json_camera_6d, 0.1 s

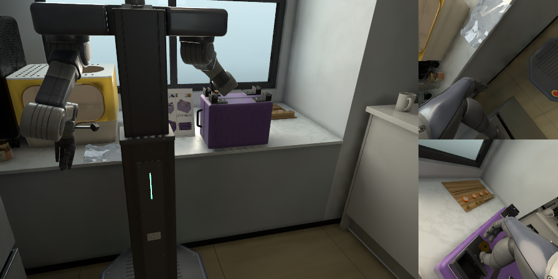R 43 -291 1674, -4 90 43, 83 -21 52, 29, tips 14 25 124, 24 69 126, 6 69 125, -10 41 61, -21 40 55. L -565 108 1127, -15 98 -10, 30 -5 -95, 96, tips 15 12 123, 21 -106 124, 4 -106 125, -13 -107 122, -28 -104 102. Base. Camera 1392, 3 -91 -41
{"right": {"position": [0.043, -0.291, 1.674], "rotation": [-0.556, -0.375, 0.742, 0.830, -0.212, 0.516], "gripper": 0.029, "thumb": [0.014, 0.025, 0.124], "index": [0.024, 0.069, 0.126], "middle": [0.006, 0.069, 0.125], "ring": [-0.010, 0.041, 0.061], "little": [-0.021, 0.040, 0.055]}, "left": {"position": [-0.565, 0.108, 1.127], "rotation": [0.942, 0.176, 0.285, 0.297, -0.046, -0.954], "gripper": 0.096, "thumb": [0.015, 0.012, 0.123], "index": [0.021, -0.106, 0.124], "middle": [0.004, -0.106, 0.125], "ring": [-0.013, -0.107, 0.122], "little": [-0.028, -0.104, 0.102]}, "base": [0.000, 0.000, 0.000]}

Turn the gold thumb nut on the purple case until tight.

{"right": {"position": [0.042, -0.288, 1.674], "rotation": [-0.831, -0.275, 0.484, 0.554, -0.328, 0.765], "gripper": 0.029, "thumb": [0.015, 0.025, 0.124], "index": [0.024, 0.069, 0.126], "middle": [0.006, 0.068, 0.125], "ring": [-0.010, 0.041, 0.062], "little": [-0.021, 0.039, 0.058]}, "left": {"position": [-0.566, 0.108, 1.127], "rotation": [0.942, 0.176, 0.284, 0.297, -0.047, -0.954], "gripper": 0.096, "thumb": [0.015, 0.012, 0.123], "index": [0.021, -0.106, 0.124], "middle": [0.004, -0.106, 0.125], "ring": [-0.013, -0.107, 0.122], "little": [-0.028, -0.104, 0.102]}, "base": [0.000, 0.000, 0.000]}
